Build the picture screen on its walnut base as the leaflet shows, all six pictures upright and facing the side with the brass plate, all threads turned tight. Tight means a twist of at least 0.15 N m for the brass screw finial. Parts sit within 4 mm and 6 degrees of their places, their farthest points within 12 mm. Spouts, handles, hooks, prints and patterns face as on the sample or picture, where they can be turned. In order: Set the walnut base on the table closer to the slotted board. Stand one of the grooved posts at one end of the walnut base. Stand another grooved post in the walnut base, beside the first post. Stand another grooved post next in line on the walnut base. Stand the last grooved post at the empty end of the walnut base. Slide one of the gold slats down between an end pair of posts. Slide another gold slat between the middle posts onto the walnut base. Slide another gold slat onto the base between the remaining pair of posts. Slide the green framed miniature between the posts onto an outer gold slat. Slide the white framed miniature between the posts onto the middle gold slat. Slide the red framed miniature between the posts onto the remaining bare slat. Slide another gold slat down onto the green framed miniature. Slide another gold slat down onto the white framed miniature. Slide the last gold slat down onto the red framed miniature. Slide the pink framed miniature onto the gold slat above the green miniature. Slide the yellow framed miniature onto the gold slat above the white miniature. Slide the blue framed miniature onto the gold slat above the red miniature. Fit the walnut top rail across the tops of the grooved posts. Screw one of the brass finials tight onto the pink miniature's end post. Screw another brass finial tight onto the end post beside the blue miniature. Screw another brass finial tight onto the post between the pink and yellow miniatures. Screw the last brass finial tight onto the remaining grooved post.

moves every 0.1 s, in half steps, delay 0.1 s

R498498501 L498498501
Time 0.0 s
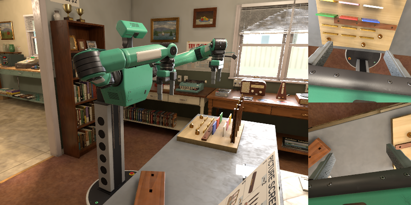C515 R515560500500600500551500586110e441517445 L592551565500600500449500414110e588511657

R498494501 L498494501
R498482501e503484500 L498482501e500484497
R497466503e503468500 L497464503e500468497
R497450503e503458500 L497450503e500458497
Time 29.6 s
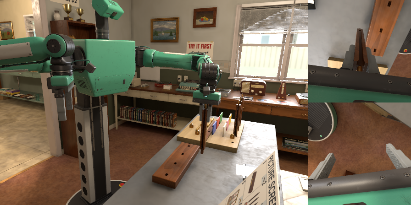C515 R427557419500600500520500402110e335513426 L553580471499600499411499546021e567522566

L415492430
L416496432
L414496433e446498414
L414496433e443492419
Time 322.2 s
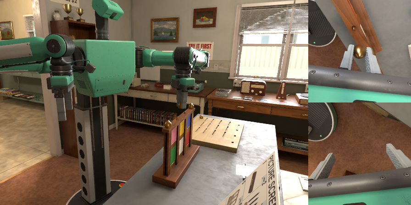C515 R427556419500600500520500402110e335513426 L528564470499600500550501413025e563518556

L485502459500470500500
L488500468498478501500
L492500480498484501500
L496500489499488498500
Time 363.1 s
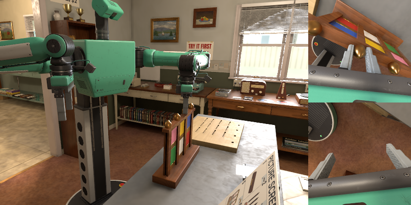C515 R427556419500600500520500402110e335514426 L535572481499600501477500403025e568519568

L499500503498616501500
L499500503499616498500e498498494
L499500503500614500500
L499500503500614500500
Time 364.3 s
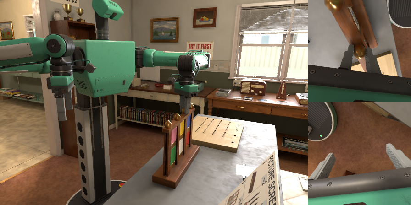C515 R427556419500600500520500402110e335514426 L534572481500600501461499592025e568518568

L499500504500614500500e499500498
L499500504500614500500
L501500504500614500500
L502500506500614500500
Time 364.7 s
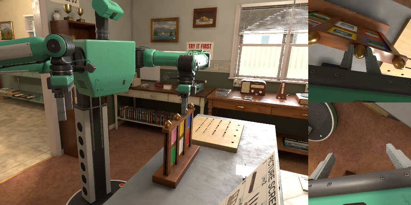C515 R427556419500600500520500402110e335514426 L534572481500600500542500591025e568518568

L502500506500616500500e499500498
L501500504498612501500
L501500504500594500500
L501500504500570500510
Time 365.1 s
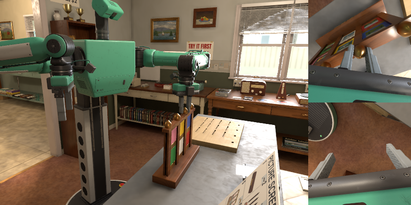C515 R427556419500600500520500402110e335514426 L534572481499600500597501523025e568519568

L501500504500540500509
hold
hold
L499498503500496500500
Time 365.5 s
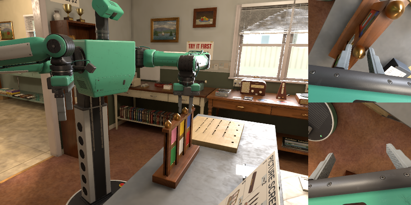C515 R428556419500600500520500402110e335514426 L535572481500600500600501498034e568519569

L499498503500472500500e499496498
L499498503500444500500
L499498503500416500500
L499498503500398500500e499500498
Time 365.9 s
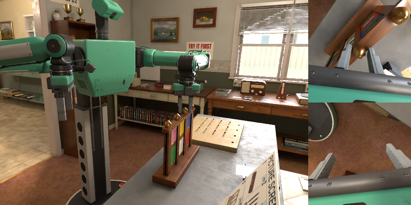C515 R427556419500600500520500402110e335513426 L534572481500600500598500518034e568519568

L501498504500388500500
L501498504500386500500e499498496
L501498504500386500500
L499498503500386500500
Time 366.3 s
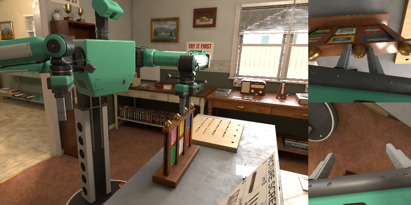C515 R427556419500600500520500402110e335514426 L534572481499600500548500588034e568519568

L499498503500386500500e498498494
L499498503500386500500
L501498502500386500500
L501498502500386500500e498498494
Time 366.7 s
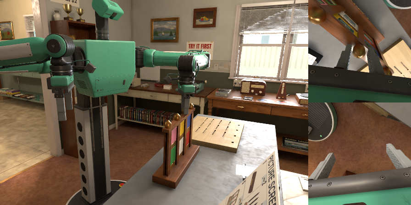C515 R427556419500600500520500402110e335514426 L534572481500600500478500597034e568518568

L501498504500386500500
L499498504500386500500
L499498503500386500500e499500496
L499498503500386500500
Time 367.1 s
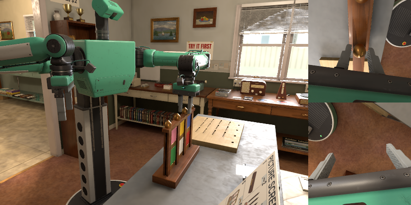C515 R427556419500600500520500402110e335514426 L534572481500600500408500540034e568518568

L501498502500386500500
L501498504501386502500e499502496
L501498504501386502500
L499498503500386500500
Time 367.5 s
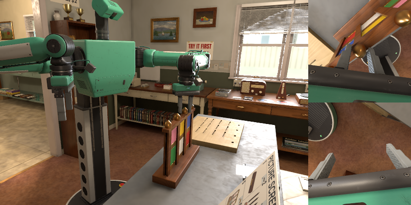C515 R427556419500600500520500402110e335514426 L534572481499600501409500458034e568518568

L499498503500386500500e499498496
L499498503500386500500
L501498504500386500500
L499498503500386500500e499502496
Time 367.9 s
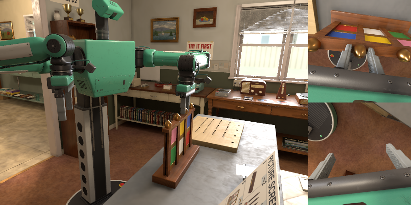C515 R427556419500600500520500402110e335514426 L534572481499600501460500408034e568518568

L499498503500386500500
L499498503500388500500e499498496
L501498504500404500500
L501498504500426500500
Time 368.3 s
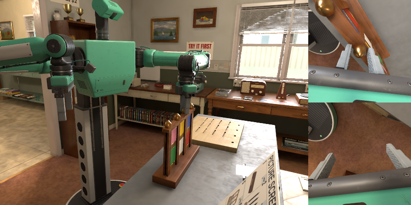C515 R427556419500600500520500402110e335514426 L534572481499600501548501412034e568518568

L499498504500458500500
L499498503
hold
L501500502498500501466
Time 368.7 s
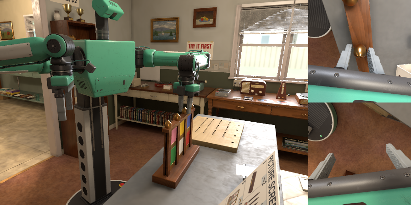C515 R427556419500600500520500402110e335514426 L534572481499600501569501428034e568519568

hold
hold
L499498504
hold
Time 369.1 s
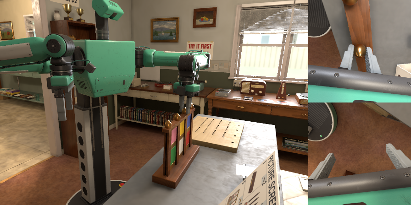C515 R427556419500600500520500402110e335514426 L534572481499600500569501428025e568519568

hold
L499498504500528500500
L499498504500558500500e499496496
L501498504500586500500
L501498504500602500500
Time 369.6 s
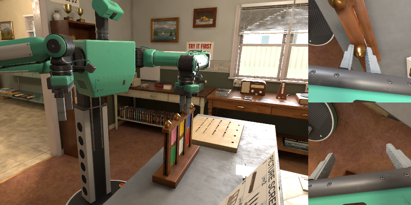C515 R427556419500600500520500402110e335514426 L534572481499600500547501412025e568518568

L501498504499612498500e499500496
L501498504499614498500
L501498504500614500500
L501498502500614500500e499500496
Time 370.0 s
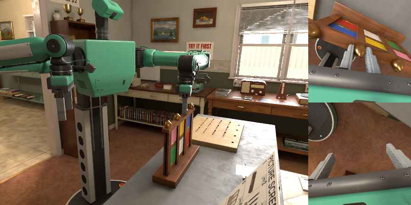C515 R427556419500600500520500402110e335514426 L534572481499600500468500405025e568518568

L499498503500614500500
L499498503500614500500
L499498503500614500500e499498496
L499498504500614500500
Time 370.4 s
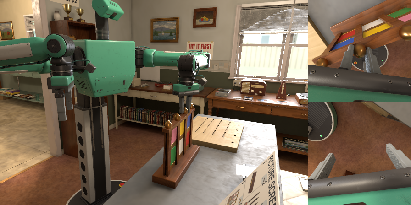C515 R428556419500600500520500402110e335514426 L534572481499600501408500460025e568519568

L499498504498614501500
L501498504498616501500
L501498502500614500500e499498496
L499498503500614500500
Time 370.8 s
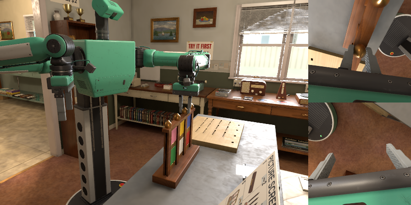C515 R427556419500600500520500402110e335514426 L534572481499600501414499550025e568519568

L499498503500614500500
L499498504500614500500e499500498
L499498504500614500500
L499498504498614501500
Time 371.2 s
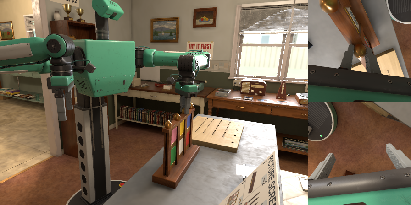C515 R427556419500600500520500402110e335514426 L534572481500600500479500598025e568518568

L499498504500614500500e499500498
L499498504500616500500
L499498504500614500500
L499498504500614500500e499500498
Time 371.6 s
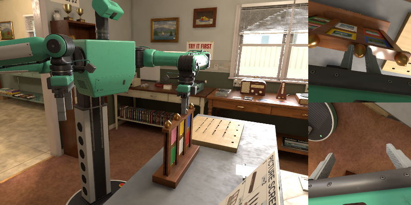C515 R427556419500600500520500402110e335514426 L534572481500600500550500587025e568518568

L499498504500614500500
L499498504500612500500
L501498504500596500500
L501498504500574500510e499498496
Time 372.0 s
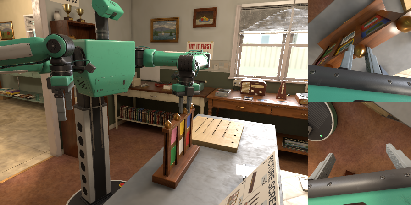C515 R427556419500600500520500402110e335514426 L534572481500600500597500523025e568519568

L501498504500540500500
L499498504500514500500
L499498503
L499498503498494501500
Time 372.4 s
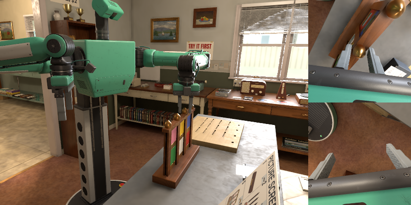C515 R427556419500600500520500402110e335514426 L534572481500600500600500498035e568518568

L501498502498468501500
L501498502500436500500
L499498503500408500500e499498496
L499500504500394500500
